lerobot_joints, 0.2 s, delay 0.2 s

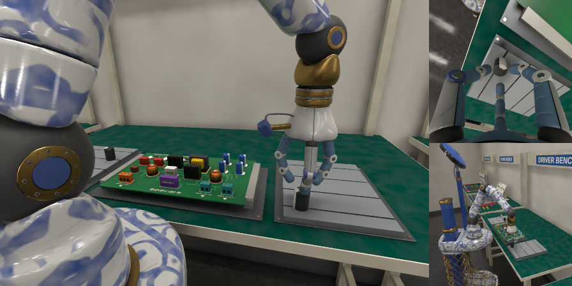R joints -3 21 -32 115 15 48 -60, 424 -167 79, 0 1 -100, 93 37 0, 38, tips 0 -27 146, 23 13 147, -24 13 146. Torso joints 478. Base. Camera 10 -267 299, 75 58 -33, 60 -80 -4
{"j1.pos": -2.6, "j2.pos": 21.2, "j3.pos": -32.4, "j4.pos": 114.8, "j5.pos": 15.3, "j6.pos": 48.5, "j7.pos": -59.9, "grip.pos": 27, "thumb_x.pos": 0.0, "thumb_y.pos": -26.8, "thumb_z.pos": 146.5, "index_x.pos": 23.3, "index_y.pos": 13.0, "index_z.pos": 146.7, "middle_x.pos": -23.7, "middle_y.pos": 13.1, "middle_z.pos": 146.3, "t1.pos": 477.5, "forward.pos": 0.0, "left.pos": 0.0, "turn_left.pos": 0.0}

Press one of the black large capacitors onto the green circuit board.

{"j1.pos": -2.5, "j2.pos": 21.5, "j3.pos": -32.2, "j4.pos": 115.2, "j5.pos": 15.5, "j6.pos": 47.5, "j7.pos": -60.1, "grip.pos": 27, "thumb_x.pos": 0.0, "thumb_y.pos": -27.0, "thumb_z.pos": 146.6, "index_x.pos": 23.5, "index_y.pos": 13.3, "index_z.pos": 146.8, "middle_x.pos": -22.9, "middle_y.pos": 13.5, "middle_z.pos": 146.8, "t1.pos": 477.5, "forward.pos": -0.1, "left.pos": -0.1, "turn_left.pos": 0.0}
